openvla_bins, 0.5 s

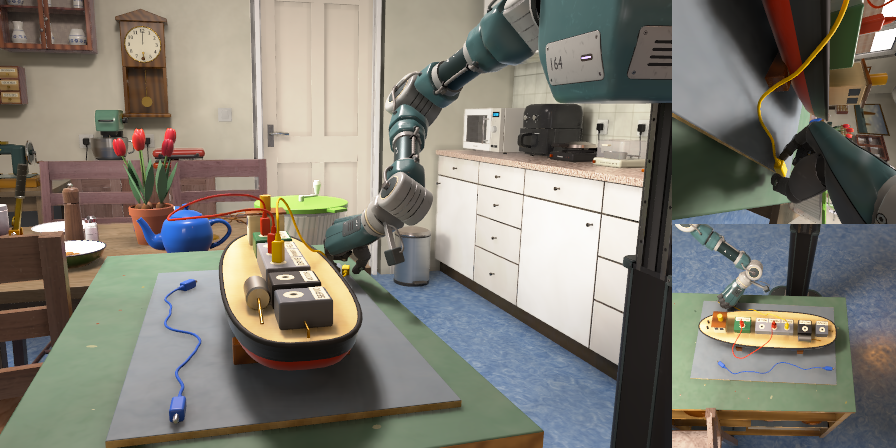R 20 88 1094, 4 61 79, -100 -1 6, 11, tips 15 28 124, 15 65 126, 7 43 74, -10 41 66, -22 39 59. Camera 1136, 0 -98 -19

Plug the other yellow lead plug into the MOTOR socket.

128 128 128 128 128 128 0 128 132 128 129 121 128 128 128 128 128 128 128 128 128 128
